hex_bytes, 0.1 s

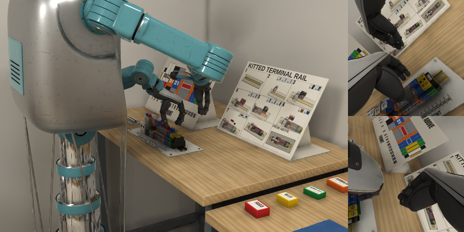R 98 455 1671, 0 100 0, 34 0 94, 0, tips 12 41 123, 22 47 125, 3 50 126. L -6 495 1653, 2 100 1, -86 2 -51, 34, tips 15 -21 124, 21 -71 125, 4 -70 125. Base. Camera 1402, 0 27 96, 100 0 0

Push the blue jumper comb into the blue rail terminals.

800800800800800800FFF8008008008008008008008008007777E06EF80080080064E7FE80F8038017EC8008007EA800800800800
